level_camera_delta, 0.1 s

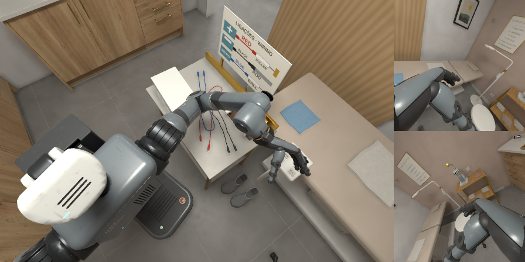R -111 642 -320, 82 32 47, 41 22 -88, 96, tips 17 -13 122, 29 106 124, 6 107 125, -18 107 121. L 285 611 117, 15 54 -83, -97 -10 -24, 96, tips 17 13 122, 29 -106 123, 6 -107 125, -18 -107 121. Base. Camera 1827, 0 92 40, 100 0 0

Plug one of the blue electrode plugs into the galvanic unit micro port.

R500500500500500500500 L500500501 B500500467
